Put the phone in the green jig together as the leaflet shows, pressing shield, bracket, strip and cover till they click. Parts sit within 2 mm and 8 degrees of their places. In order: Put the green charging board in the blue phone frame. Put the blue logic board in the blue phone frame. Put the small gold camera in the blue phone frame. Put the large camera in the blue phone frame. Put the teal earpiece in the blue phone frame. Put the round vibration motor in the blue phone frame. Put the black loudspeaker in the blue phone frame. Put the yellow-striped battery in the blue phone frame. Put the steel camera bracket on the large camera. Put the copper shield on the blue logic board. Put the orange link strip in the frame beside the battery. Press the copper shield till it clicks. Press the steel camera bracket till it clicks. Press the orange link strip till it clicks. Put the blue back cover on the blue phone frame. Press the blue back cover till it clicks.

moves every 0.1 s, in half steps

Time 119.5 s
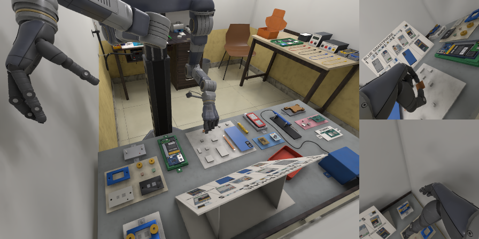C542 R448544318554582479445515418096t515488623i521606624m504606625r487607622l472604602e482535400 L537649393502595469503531595009t518471607i518438608m506455564r490458557l478459552e525621508

L425496431486488512500
L425498431492488514500
L427500431500488512500
L427502431508486510500
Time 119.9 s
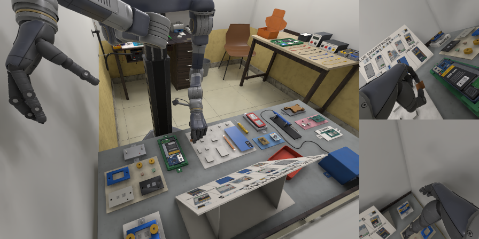C542 R448544318553582479445515418096t515488623i521606624m504606625r487607622l472604602e482535400 L518649375497593465490535593009t518471607i518438608m506455564r490458557l478459552e531624496

L427506431514484506500
L427510431518484502500
L435514437520482500500
L445516447522482498500
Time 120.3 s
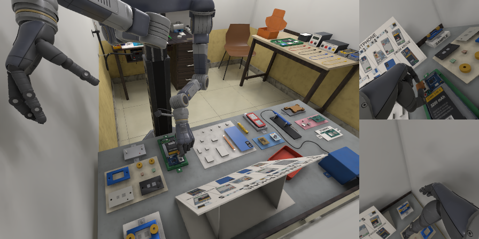C542 R448544318553582479445515418096t515488623i521606624m504606625r487607622l472604602e482535400 L503652360500598478477521595009t518471607i518438608m506455564r490458557l478459552e534621469

L458520462520482494500
L470522474518482492500
L484518488512488494500
L496512498506494496500
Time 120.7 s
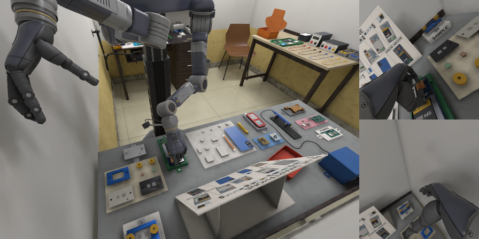C542 R448544318554582479445515418096t515488623i521606624m504606625r487607622l472604602e482535400 L498657355506599490468511594009t518471607i518438608m506455564r490458557l478459552e528614453

hold
hold
hold
L500500502
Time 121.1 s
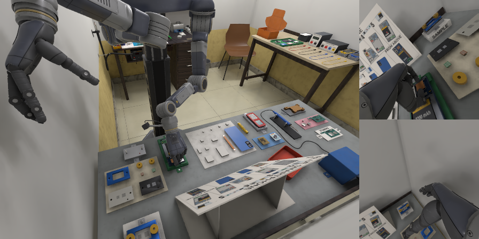C542 R448544318554582479445515418096t515488623i521606624m504606625r487607622l472604602e482535400 L498657355507599491467511594009t518471607i518438608m506455564r490458557l478459552e528614452

Li500504498
L500500504500500504500i500503499m500500501r500500501l500500501
L500502504498500506500t499498498m500500502
Lm500501503r500500502l501501502
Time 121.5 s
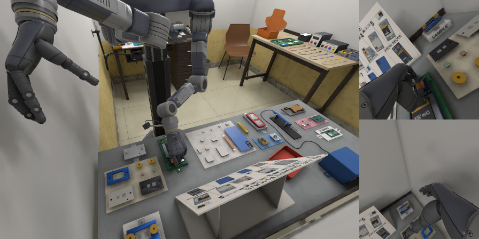C542 R448544318554582479445515418096t515488623i521606624m504606625r487607622l472604602e482535400 L498658355504599490467511594009t518470607i518437609m506456566r490458558l478459553e528614453

L500502504t499499499i500502499m500500502l501501501
Lt500499500i500501500m500500499r500500499l501500500
Lt500501500i500499500l500499499
Lt501503500i500498500
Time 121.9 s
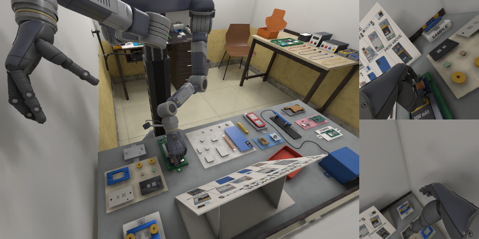C542 R448544318554582479445515418096t515488623i521606624m504606625r487607622l472604602e482535400 L498658355504599490467511594010t518471607i518437608m506456566r490458558l478459553e528615453

Lt500504500i499496500
Lt500504501
Lt500503500i500496500
Lt500503500
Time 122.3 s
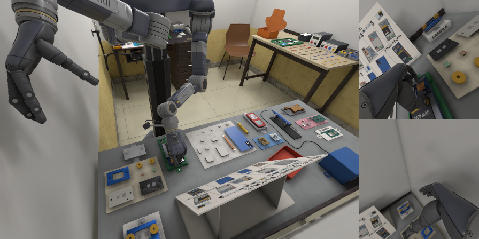C542 R448544318554582479445515418096t515488623i521606624m504606625r487607622l472604602e482535400 L498658355504599490467511594015t518474607i517433608m506456565r490458558l478459553e528615453

L502500502
L502494502
L500488502i500501500
L500484502t500499501i499500500m500500501r500500501l500501501
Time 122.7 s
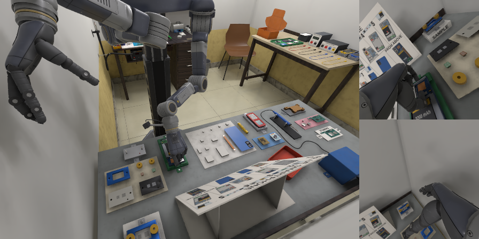C542 R448544318554582479445515418096t515488623i521606624m504606625r487607622l472604602e482535400 L498656355504599490467511594017t518476607i518432608m506456565r490458558l478459553e528615453

L500484502t500498500m500501505r500502503l500502504
Lm500500506r500503504l500501503
Lt499498499m500500506r500501505l500500503
Lm500500504r500500504l501500503
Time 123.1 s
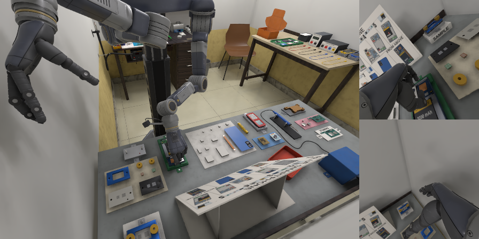C542 R448544318554582479445515418096t515488623i521606624m504606625r487607622l472604602e482535400 L498655355504599490467511594015t518474607i517432608m506456571r490461562l478460556e529614453

Lm500500503r500499504l501500502
L500496502t500497500i500505500l501501503
L502492504496508502500t501496500i501506499
L508486504492518504500
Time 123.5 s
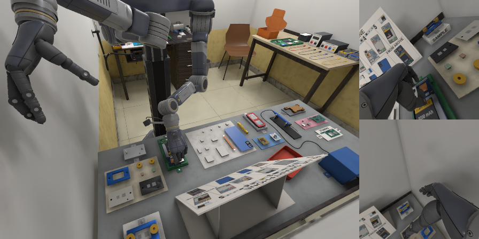C542 R448544318554582479445515418096t515488623i521606624m504606625r487607622l472604602e482535400 L498654355503599489469512594011t517472606i517435608m506456574r490460566l479461559e529615454

L518482506490526504500t500497500i500504500
L526480510488532504500i500502500
L536482512486534502500t500498500
L546484514484532500500t500502500i500501500
